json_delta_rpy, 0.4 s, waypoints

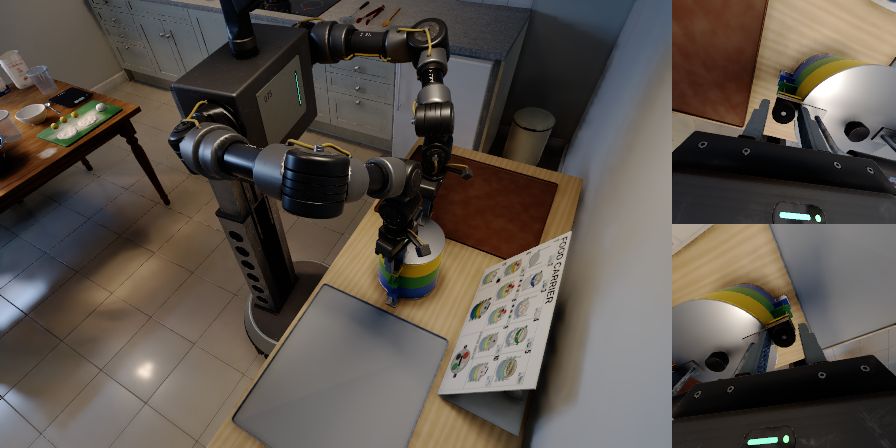R 510 -193 205, 0 0 -100, -31 -95 0, 40. L 536 29 204, 0 0 -100, -4 -100 0, 40. Base. Camera 655 -761 1013, -31 59 -75, 91 40 -7

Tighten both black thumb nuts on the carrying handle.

{"right": {"position": {"x": -0.2, "y": -0.4, "z": -0.3}, "rotation": {"roll": 0.3, "pitch": 0.0, "yaw": 50.9}}, "left": {"position": {"x": -0.4, "y": 0.3, "z": -0.5}, "rotation": {"roll": 0.0, "pitch": -0.1, "yaw": 51.0}}}
